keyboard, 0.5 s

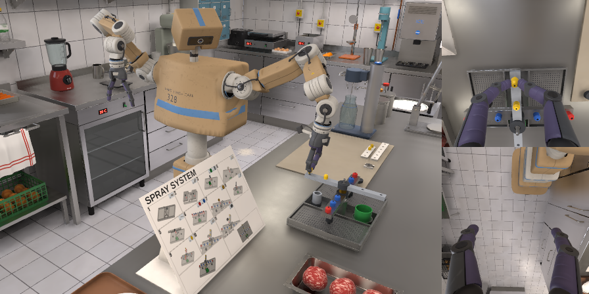R -429 485 1605, 0 100 0, 83 0 -56, 126, tips 0 -74 146, 0 74 147. L 333 618 1239, -11 99 6, 57 2 82, 8, tips 0 11 145, 0 -13 146. Base. Camera 774, 0 40 92, 100 -1 0

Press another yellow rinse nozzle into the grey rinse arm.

L> f13 x8 index 0 1 -1
